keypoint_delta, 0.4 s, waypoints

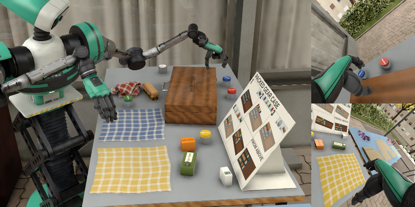R -204 658 1215, 0 100 0, 64 0 -77, 96, tips 15 -12 123, 21 106 124, 4 106 125, -13 107 122, -28 104 102. L 283 732 1807, 7 100 2, -99 7 -14, 66, tips 15 -6 124, 23 -87 125, 6 -87 125, -10 -40 66, -22 -39 60. Base. Camera 1702, -1 46 89, 100 3 0

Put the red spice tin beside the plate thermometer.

R500500500500500500500500500 L555513444498501507508499489t499501500i500500500m500500500r500500499l500500500 B500500500
